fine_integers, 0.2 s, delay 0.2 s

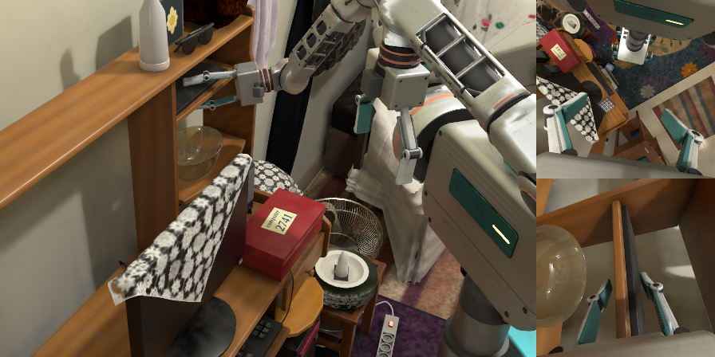R 497 -734 435, 97 -17 -17, 17 -3 99, 61. L 342 -28 678, 0 0 -100, 0 100 0, 144. Camera 856 790 1307, -29 -75 -59, -95 32 5
49668,-73447,43484,14203,11941,9985,6101,34155,-2809,67818,-37,31415,-34,14400

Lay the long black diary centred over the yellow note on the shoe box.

49693,-73397,43052,14205,11940,9988,6100,34166,-2804,67816,-38,31419,-37,14400
